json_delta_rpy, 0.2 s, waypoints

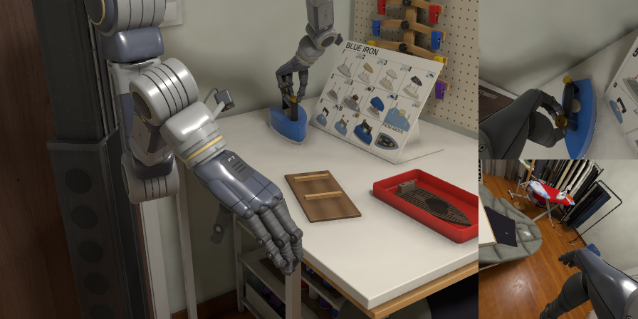R 302 -420 1040, 0 0 -100, 94 -34 0, 96, tips 15 -12 123, 21 106 124, 4 106 125, -13 107 122, -28 104 102. L 295 527 950, 0 0 -100, 77 -64 0, 18, tips 15 -30 124, 24 -63 125, 5 -62 125, -10 -42 56, -22 -41 51. Base. Camera 394 -1030 1441, -16 90 -41, 99 16 -4

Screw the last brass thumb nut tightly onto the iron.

{"right": {"position": {"x": -0.1, "y": 0.7, "z": 0.3}, "rotation": {"roll": -0.3, "pitch": 0.1, "yaw": 0.4}}, "left": {"position": {"x": -0.5, "y": 0.0, "z": 0.3}, "rotation": {"roll": 0.3, "pitch": -0.3, "yaw": -21.5}, "grip": 0.03, "thumb": {"thumb_x": 1.9, "thumb_y": -19.7, "thumb_z": -6.2}, "index": {"index_x": -1.6, "index_y": 10.3, "index_z": -3.2}, "middle": {"middle_x": 0.9, "middle_y": 7.7, "middle_z": -2.9}, "ring": {"ring_x": -0.1, "ring_y": -0.2, "ring_z": -0.3}, "little": {"little_x": 0.8, "little_y": 1.2, "little_z": 1.0}}, "base": {"forward": 0.1, "left": -0.1, "turn_left": 0.0}}
